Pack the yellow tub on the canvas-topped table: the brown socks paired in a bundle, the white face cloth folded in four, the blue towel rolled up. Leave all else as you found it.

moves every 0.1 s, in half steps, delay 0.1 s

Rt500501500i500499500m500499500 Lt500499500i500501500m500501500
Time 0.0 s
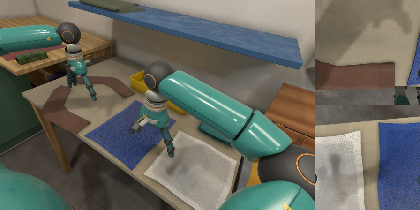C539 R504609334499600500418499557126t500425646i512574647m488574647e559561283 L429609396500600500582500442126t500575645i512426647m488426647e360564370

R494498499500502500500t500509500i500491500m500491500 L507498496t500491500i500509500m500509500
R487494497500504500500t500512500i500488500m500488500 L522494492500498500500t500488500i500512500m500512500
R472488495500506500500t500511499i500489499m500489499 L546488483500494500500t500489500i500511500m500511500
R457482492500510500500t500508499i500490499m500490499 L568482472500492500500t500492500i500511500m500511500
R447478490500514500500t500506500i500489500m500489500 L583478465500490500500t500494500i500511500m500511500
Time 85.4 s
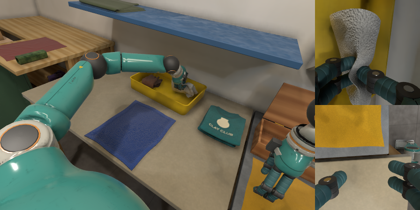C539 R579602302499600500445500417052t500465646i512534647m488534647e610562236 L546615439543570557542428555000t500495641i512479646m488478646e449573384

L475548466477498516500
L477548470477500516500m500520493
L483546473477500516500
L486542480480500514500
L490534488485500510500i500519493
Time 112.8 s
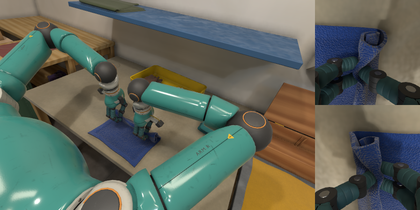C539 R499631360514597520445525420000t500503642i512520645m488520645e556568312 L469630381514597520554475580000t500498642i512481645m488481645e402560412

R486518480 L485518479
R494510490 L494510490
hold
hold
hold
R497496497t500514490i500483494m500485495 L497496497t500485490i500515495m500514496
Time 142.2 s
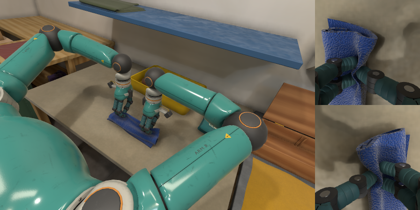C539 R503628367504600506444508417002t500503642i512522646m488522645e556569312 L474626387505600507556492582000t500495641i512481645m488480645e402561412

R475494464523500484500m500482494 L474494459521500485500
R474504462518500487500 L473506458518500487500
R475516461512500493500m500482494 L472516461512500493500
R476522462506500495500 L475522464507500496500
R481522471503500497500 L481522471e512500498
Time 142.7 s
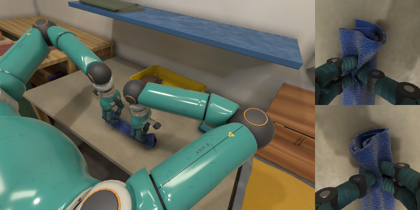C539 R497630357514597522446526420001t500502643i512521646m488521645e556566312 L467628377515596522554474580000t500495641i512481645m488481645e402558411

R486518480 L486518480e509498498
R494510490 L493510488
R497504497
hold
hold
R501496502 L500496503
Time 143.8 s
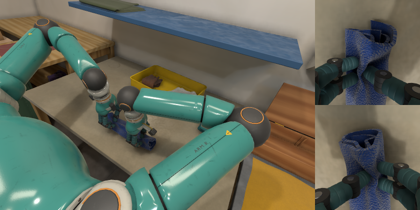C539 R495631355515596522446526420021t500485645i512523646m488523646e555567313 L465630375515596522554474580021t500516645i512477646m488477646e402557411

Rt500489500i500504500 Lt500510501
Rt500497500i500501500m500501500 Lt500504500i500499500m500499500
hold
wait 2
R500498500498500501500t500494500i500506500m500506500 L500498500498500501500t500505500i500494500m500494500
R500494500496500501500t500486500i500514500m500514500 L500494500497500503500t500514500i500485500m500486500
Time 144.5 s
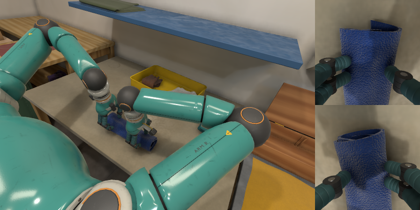C539 R495631355514597522446526420044t500469646i512530646m488530647e555567313 L465630375514597521554474580044t500531645i512470647m488470647e402557411

R501490502493500504500t500478500i500522500m500522500 L501490502494500505500t500521500i500478500m500478500
R501488502490500506500t500482500i500519500m500519500 L501488502490500506500t500518500i500481500m500481500
R501488502488500507500 L501488502490500506500t500511500
R501486502488500507500 L500488503490500506500
R501488502491500508500 L501488504490500506500
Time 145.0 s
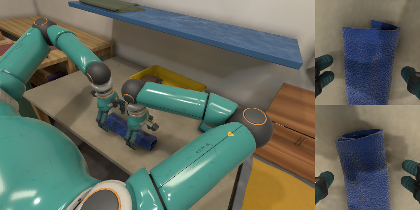C539 R495628355509599513445516418089t500447646i512553647m488553647e556566312 L465627375509599513556484582088t500553646i512447647m488448647e401557411

R500492503491500508500 L503492503490500506500
R501496504491500505500 L503496503491500508500
R504500505491500505500 L504500505492500506500
R504502505492500506500 L504500505493500504500
R504500505494500505500 L504500505493500504500
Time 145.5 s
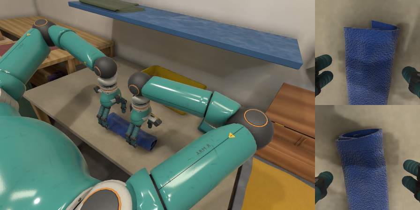C539 R496627356503600505444506417089t500446646i512553646m488553647e556567311 L466625376504600505556494582089t500554646i512447647m488447647e400558412

R503500503493500504500 L502500506494498505500
R503500503493500504500 L504500505494500505500
R504502505494500505500 L504502505494500505500
R502504506494500505500 L503504503493500504500
R503510503e500500500 L500510503495500504500
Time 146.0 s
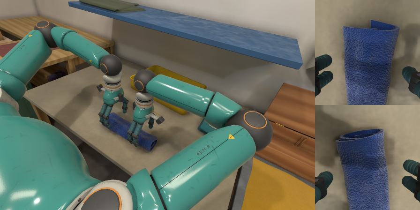C539 R496627357499600498444498417089t500446646i512553646m488553647e556568312 L467626377499600498556502583089t500554646i512447647m488447647e401560412

R500516500 L500516503
R500520500498500501500 L500522500
R500524500 L502524499
R501526502 L500524500
R500524500 L500522500e500506503
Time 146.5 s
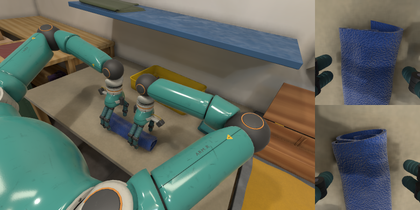C539 R496633357498600497444496417089t500446646i512553646m488553647e557571312 L467631377498600498556503583089t500554646i512447647m488447647e402563413

R500516500 L500518500e503502500
R500510500 L500510500
L500504500
L500502500
hold
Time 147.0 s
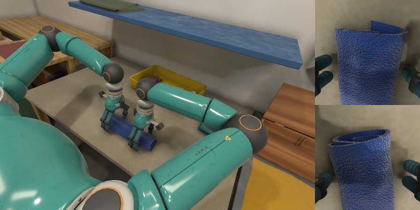C539 R496635357498600497444496417089t500446646i512553646m488553647e557572313 L467634377498600498556503583089t500554646i512447647m488447647e403564413

hold
Rt500511500i500491500m500492500 Lt500491500i500507500m500508500
Rt500515500i500488500m500489500 Lt500487500i500511500m500511500
Rt500512500i500488500m500489500 Li500511500m500511500
Rt500505500i500488500m500489500 Li500511500m500512500
Ri500488500m500488500 Lt500497500i500511500m500512500
Rt500502500i500488500m500488500 Lt500497500i500512500m500512500
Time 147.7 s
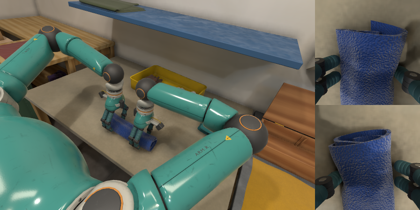C539 R496635357498600497444496417062t500460646i512538647m488539647e557572313 L467634377498600498556503583063t500541646i512460647m488461647e403564413

Rt500511500i500488500m500488500 Lt500491500i500512500m500512500
Rt500512500i500495500m500489500 Lt500488500i500511500m500507500
Rt500512500i500495500m500494500 Lt500488500i500506500m500506500
Rt500505499i500495500m500495499 Lt500495499i500505499m500505499
Rt500515495i500485497m500487496 Lt500485495i500514496m500515496
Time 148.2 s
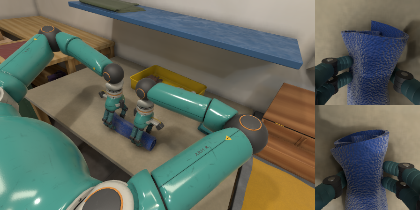C539 R496635357498600497444496417036t500472646i512526647m488525647e557572313 L467634377498600498556503583037t500529646i512475647m488474647e403564413

Rt500524490i500478493m500479493 Lt500476491i500522493m500522493
Rt500521492i500482494 Lt500477491i500520493m500520493
Rt500509498i500490498m500490498 Lt500487496i500512497m500512497
Rt500504500i500495499m500495499 Lt500494499i500506499m500507499
Rt500501501i500497500m500497500 Lt500498500i500504500m500504500
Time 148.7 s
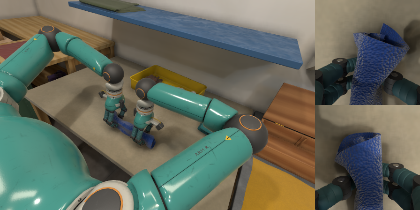C539 R496635357498600497444496417013t500484643i512514645m488514645e557572313 L467634377498600498556503583012t500516642i512487644m488487644e403563413

R501498502t500500501i500497500m500498500 L500498503t500499501i500502500m500503500
R503490503t500499501i500498500m500498500 L501490504t500500501i500502500m500502500
R505478506t500499501i500498500m500498500 L505478509t500501501i500501500m500502500
R509464511502500499500m500498500 L509464514i500501500m500502500
R512456521506500495500t500500501i500499500m500499500 L512456521505500496500t500501500i500501500m500501500
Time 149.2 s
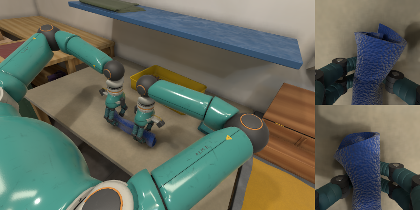C539 R497631358498600497444497417018t500480645i512515647m488515646e557570312 L468629379498600498556503583016t500520645i512486646m488486646e402562412

R517452533512502490500 L518454534512502490500
R522454545520502486500 L523456549520502486500t500501500m500501500
R526458553526504481500e488466502 L527458558526502481500i500501500
R529462559530504480500 L531460562530504480500i500500501
R527462561532504479500t500501499 L530462564532504479500
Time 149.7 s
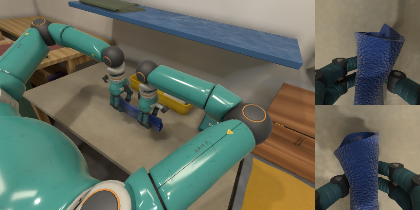C539 R504619371512598517443521420019t500479646i512515647m488515646e554563313 L475617392512598516557480580019t500522645i512486646m488486646e399557411

R529462559530504477500 L530464564530504477500e482484494
R527462558530504477500 L528464562529504478500
R524470548526502481500 L524470550524502482500i500500499
R517480533518500487500 L517480536518502487500m500500501
R510488518510500494500 L509488521510502494500
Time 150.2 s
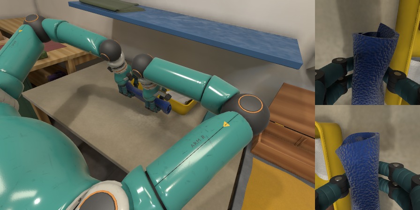C539 R511610385529588538447548430020t500479645i512515647m488515646e552559315 L482609407529588538553452570019t500522645i512485647m488486647e395554410

R504494507t500501500
L501500502502500499500m500501499
hold
hold
Rm500499500
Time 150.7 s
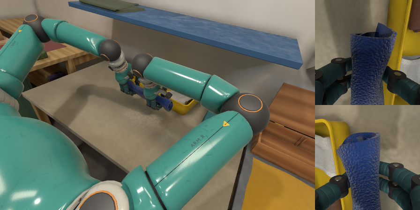C539 R511609386530587540448550431020t500478646i512515647m488515646e551559315 L483608408530587539552450569020t500522645i512485646m488485646e395554411

hold
R507500505502500499500 L505498506502500499500
R516500516505502496500 L516498516503500497500
R531498531508502494500 L533496530507500496500
R548494548511500491500 L551494549512500493500
R563494562511500491500e503506500 L561496564515500490500e534508500
R567496571511500491500e499506506 L564498574514500491500e538510499
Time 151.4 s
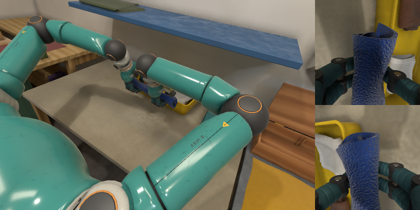C539 R520608394535582545450557435020t500478646i512515647m488515647e552561315 L491607416534583545550444566020t500522645i512485646m488485646e401556411

R563500575509500492500 L564500577509500492500e541516499
R561504577508500494500 L561508579508500494500e543524501
R556510573503500497500 L554516574503500497500e541524499
R548518564497500503500 L547526565498500501500
R539526553492498506500 L541536555492500506500
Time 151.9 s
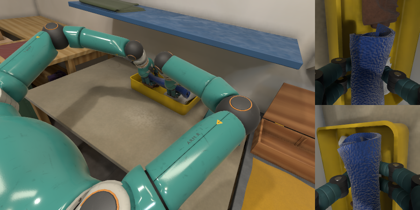C539 R536610414538579549452562438020t500478646i512515647m488515647e549565321 L508609436537579549548438563020t500522645i512485646m488485646e413562410

R532530544489498509500 L533544546489500509500
R527532535488500510500 L525546536486500509500
R520530527489500509500 L519546529488498507500
R516528523491500508500 L515542524491498508500
R514524520492500506500 L514538520492500506500
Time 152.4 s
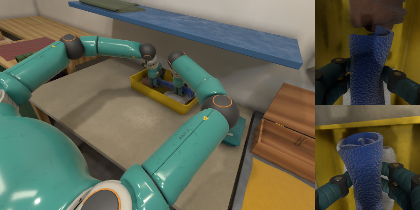C539 R544618424531586540448551431020t500478646i512515647m488516647e544571329 L515621446530586540552450569020t500522645i512485646m488485646e425571408

R513522518494500505500 L513534518494500505500
R514520517 L513528518
R514518517 L513522518
R514516517 L513516518
R514514517502500499500 L513512518502500499500
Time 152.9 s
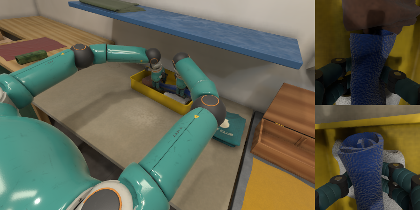C539 R547624429528589537446547430020t500478646i512515647m488516647e540575333 L519629451528589537554454571020t500522645i512485646m488485646e433576405

R511516517503500497500 L511510517503500497500
R510514512 L509506514503500497500
R506510508503500497500 L506504508503500497500
R504504505 L504504505
L500502503
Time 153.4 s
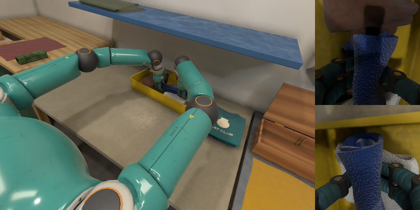C539 R550627432530587539447549431020t500478646i512515647m488516647e538577335 L522631454529588538553452570020t500522645i512485646m488486646e435579404

hold
hold
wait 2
Rt500499500i500502500m500501500 Lt500502501i500498501m500498501
R500498500t500491501i500512501m500512501 Lt500510501i500488501m500487501
R500498500498500501500t500481500i500523500m500523500 L500498500t500518501i500477501m500476501
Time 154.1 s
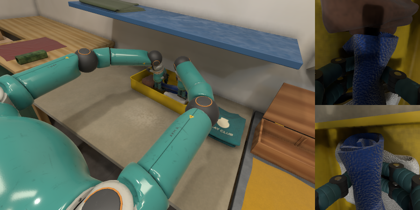C539 R550627433530587539447549431026t500476646i512519647m488518647e538577335 L521631454529587539553451570026t500525646i512482647m488482647e435579404

R500496500t500480500i500524500m500524500 L500496500t500519500i500476500m500475500
Rt500486499i500517499m500517499 Li500478499m500483499
R500496500 L500500500498500501500i500480498
L500502500i500482498m500495499
R501498502498500501500 L502502499i500484499m500498500
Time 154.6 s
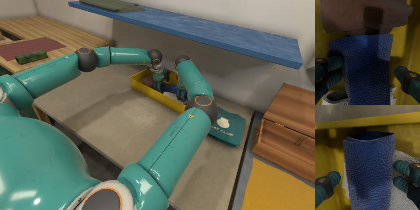C539 R550626433529588538447548430069t500456645i512542647m488542647e538577335 L521629455529588538553452570068t500544646i512459645m488458647e435578403

R501498502
R498496501 L502504499498500501500
L502502499i500491501
R500496500
R500496500498500501500 L500500497i500493501
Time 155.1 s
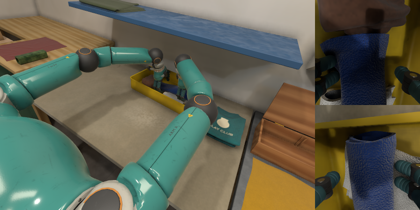C539 R550625433529588538447548430070t500456645i512543647m488543647e537577336 L522628455528588538553453570072t500544646i512453646m488456647e436578403

R499492498 L500498497i500495501
R497488497502500499500 L499490496502502499500i500496501
R498482494 L496482493i500498501
R495478491503500497500 L495474491503500497500i500501501
R492476491503500497500e513478487 L495470491505500496500i500506500
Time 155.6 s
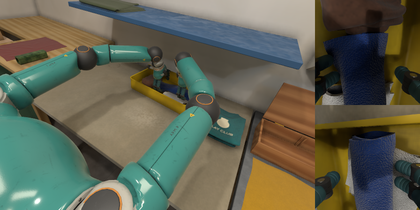C539 R549621431530587539447549430070t500456645i512543647m488543647e539575334 L521624453529587539553451569074t500544646i512449647m488457647e434575404

R491474489505500496500 L493468488505500496500i500507500
R490472488506500495500 L488466486506500495500
R485470479509500492500 L485460479509500492500i500503500
R478466471514500491500 L478456471514500491500
R471464462515500490500 L472454461514500491500
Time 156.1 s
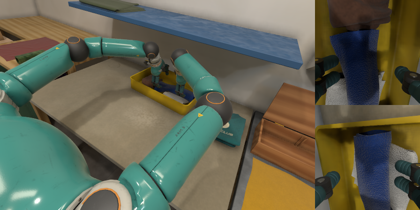C539 R545613427535582545450557435070t500456645i512543647m488543647e544569328 L517614449534582546550442565070t500544646i512456647m488457647e423567408

R466466453512500490500 L465454451512500490500
R457470442508500494500 L458460441e443458506
R450476437503500497500 L453468435503500497500
R459482448 L461476447
R473488465e506480482 L473486465
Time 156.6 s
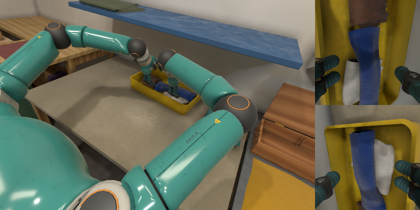C539 R535605412539576551454564439070t500456645i512543647m488543647e550563318 L506604434539576552546435561070t500544646i512456647m488457647e409558410

R487496485e502488490 L489496483
R496500495
L500500500
hold
R499500498t500496500i500504500m500504500 L499500498t500505500i500496500m500496500
R495498488498500501500t500488500i500513500m500513500 L489498491497500503500t500513500i500487500m500487500
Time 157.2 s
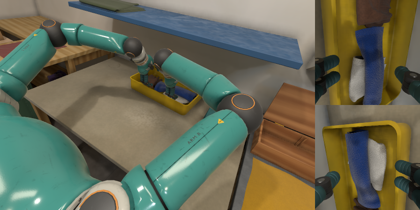C539 R533605410539577551454564439070t500456645i512543647m488543647e551561317 L505604432538576552546436561070t500544646i512456647m488457647e408557410

R490496472495498504500t500482500i500520500m500520500 L478496480493500504500t500519500i500481500m500481500
R480492449491498508500t500485500i500516500m500516500 L458490462490498506500
R475488430486498512500 L441488448486498509500i500492499
R470486418483498511500 L432486437483498511500e455476496
R469488413482498513500 L428486435482496513500e458474493
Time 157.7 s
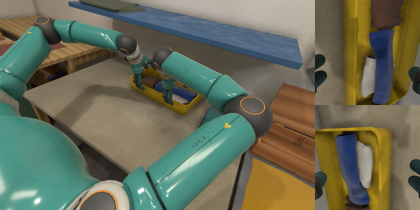C539 R528603397533583545451556433108t500437646i512563647m488563647e554558310 L494602423534583545549444566108t500563646i512438647m488438647e399554410

R468488412482496513500 L428486435482496513500e458478493
R468486412482496513500t500499500 L428486435482498513500e458484493
R468486412482498513500 L425486435480498514500e458486493
R469488413482498513500 L425486435480496514500e460486492
R469486416482498513500 L429486437482496513500e461486491
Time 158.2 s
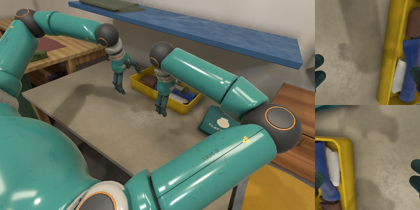C539 R520600373523592532448539425110t500436646i512563647m488563647e558555299 L473598405523592532553461575109t500564646i512437646m488437647e388549408

R472488422482498513500 L436488442483498511500e464490491
R480492441488498510500 L451490457486498509500
R486496462492498506500 L470494473490498506500
R495498481 L486498486
hold
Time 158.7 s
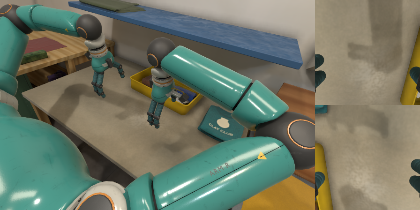C539 R514598357514596522446527420110t500436646i512563647m488563647e559553293 L460596393515597521553474580109t500564646i512437646m488437647e381547407

L500500500
hold
hold
hold
hold
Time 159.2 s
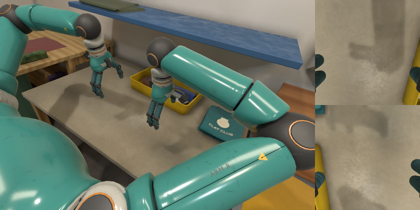C539 R514597357514596522446526420110t500436646i512563647m488563647e559553293 L460596393515597521554474580109t500564646i512437646m488437647e381547407

hold
hold
hold
hold
hold
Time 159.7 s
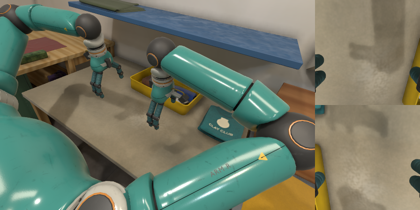C539 R514597357514596522446526420110t500436646i512563647m488563647e559553293 L460596393515597521554474580109t500564646i512437646m488437647e381547407

done
